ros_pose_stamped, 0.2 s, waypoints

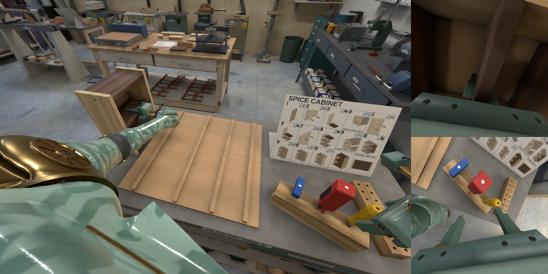R 425 -160 1118, 37 -1 -93, 84 -42 34, 70. L 344 714 1030, -43 90 0, 0 0 -100, 16. Base. Head 39 45. Camera 102 54 1474, 55 44 -71, 63 -78 0
right_pose: {position: {x: 0.4246, y: -0.1600, z: 1.1180}, orientation: {x: 0.828, y: 0.527, z: 0.159, w: 0.106}}
right_gripper: {position: 0.0697}
left_pose: {position: {x: 0.3439, y: 0.7137, z: 1.0302}, orientation: {x: -0.690, y: -0.157, z: 0.155, w: 0.689}}
left_gripper: {position: 0.0157}
base: {forward: 0.0000, left: 0.0000, turn_left: 0.000}
head: {pan: 0.679, tilt: 0.786}

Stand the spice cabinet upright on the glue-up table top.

right_pose: {position: {x: 0.4237, y: -0.1619, z: 1.1181}, orientation: {x: 0.828, y: 0.528, z: 0.159, w: 0.104}}
left_pose: {position: {x: 0.3436, y: 0.7134, z: 1.0301}, orientation: {x: -0.681, y: -0.155, z: 0.157, w: 0.698}}
left_gripper: {position: 0.0000}
base: {forward: 0.0000, left: -0.0002, turn_left: -0.001}
